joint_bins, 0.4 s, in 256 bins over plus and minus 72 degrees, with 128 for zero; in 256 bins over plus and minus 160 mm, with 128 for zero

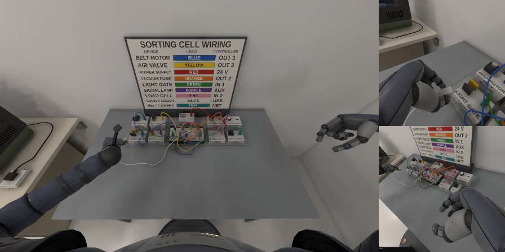R joints 66 103 -71 100 144 -76 -11, 343 -413 1155, -41 64 -65, 91 35 -22, 16, tips 15 25 124, 15 68 125, 7 44 74, -10 40 66, -21 39 59. L joints 9 54 -38 114 -5 -75 138, 514 347 901, 59 -19 -78, -30 -95 0, 5, tips 15 -33 125, 15 -60 126, 7 -44 63, -10 -42 56, -22 -42 51. Torso joints 789. Base. Head 0 50. Camera 127 0 1495, 64 0 -77, 0 -100 0

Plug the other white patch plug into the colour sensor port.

128 128 128 128 128 128 128 41 128 128 128 128 128 128 128 128 128 128 128 128 128 128 128 132 132 130 135 135 122 126 0 128 128 128 128 128 128 128 127 128 127 127 128 128 128 128 128 128 128 128 128 128
